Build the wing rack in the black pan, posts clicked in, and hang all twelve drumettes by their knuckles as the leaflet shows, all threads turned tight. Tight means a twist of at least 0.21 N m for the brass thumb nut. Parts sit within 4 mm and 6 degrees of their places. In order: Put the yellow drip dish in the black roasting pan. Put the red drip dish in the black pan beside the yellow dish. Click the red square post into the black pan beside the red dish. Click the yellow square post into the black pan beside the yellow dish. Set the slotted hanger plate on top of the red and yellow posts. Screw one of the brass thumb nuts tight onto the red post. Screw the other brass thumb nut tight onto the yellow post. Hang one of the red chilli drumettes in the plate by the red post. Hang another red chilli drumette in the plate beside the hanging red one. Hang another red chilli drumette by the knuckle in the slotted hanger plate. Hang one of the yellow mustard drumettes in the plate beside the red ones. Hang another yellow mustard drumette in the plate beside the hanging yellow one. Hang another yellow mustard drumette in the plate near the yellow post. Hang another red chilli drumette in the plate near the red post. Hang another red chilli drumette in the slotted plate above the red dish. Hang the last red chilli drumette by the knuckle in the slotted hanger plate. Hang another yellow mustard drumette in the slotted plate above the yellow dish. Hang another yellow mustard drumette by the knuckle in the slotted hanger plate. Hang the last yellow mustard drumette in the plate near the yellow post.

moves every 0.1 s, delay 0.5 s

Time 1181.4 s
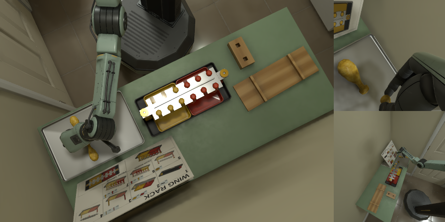C583 R416783259484594530415502448004t519540648i521573650m508553577r486550569e454725347

R529494510484500495500
R531494512483500495500
R531494513482501494500
R533493517480501493500
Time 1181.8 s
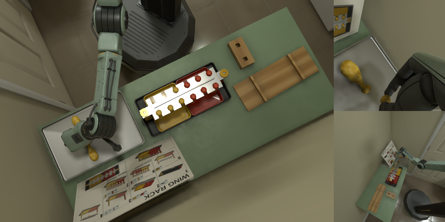C583 R419783260486595526415501448005t519540648i521573650m508554576r486551568e455728350

R534492521479501492500
R533492525479500491500
R530490529479500490500
R527489533479500490500
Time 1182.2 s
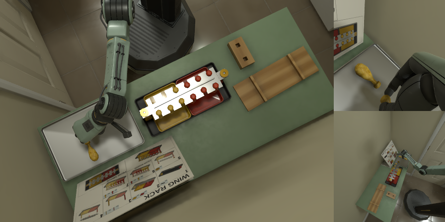C583 R431781263492600503414495449005t519540648i521573650m508554576r486551567e459741365

R527488536478500489500
R528488538478500487500
R530487538478499487500
R532487535478499486500
